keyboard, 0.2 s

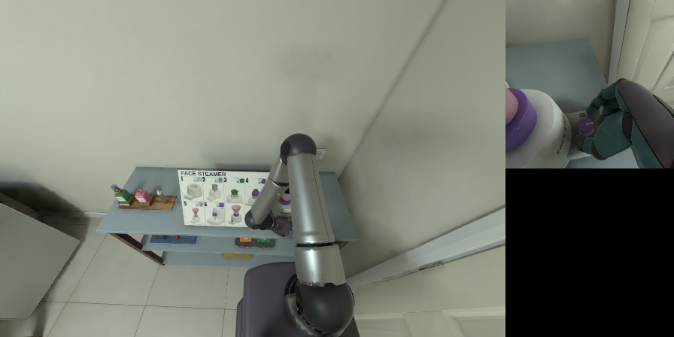R 166 825 379, 26 79 55, 87 5 -49, 21, tips 15 22 124, 16 72 126, 6 43 74, -10 40 65, -21 39 59. Base. Head 0 49. Camera 873, 0 75 66, 100 0 0

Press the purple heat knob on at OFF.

> d11 r6 s6 x1
